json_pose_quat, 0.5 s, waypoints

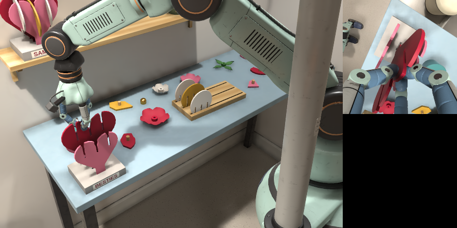R 470 370 961, -4 -2 -100, 100 -3 -4, 1, tips 0 -10 146, 6 6 143, -5 6 144. Base. Camera -262 655 1545, 62 -52 -59, -64 -77 1
{"arm": {"position": [0.470, 0.370, 0.961], "rotation": [0.008, -0.717, -0.696, 0.022], "gripper": 0.001, "thumb": [0.000, -0.010, 0.146], "index": [0.006, 0.006, 0.143], "middle": [-0.005, 0.006, 0.144]}, "base": [0.000, 0.000, 0.000]}

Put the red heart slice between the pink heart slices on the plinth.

{"arm": {"position": [0.468, 0.370, 0.948], "gripper": 0.011, "thumb": [0.000, 0.010, 0.133], "index": [-0.013, -0.007, 0.128], "middle": [0.014, -0.008, 0.129]}}
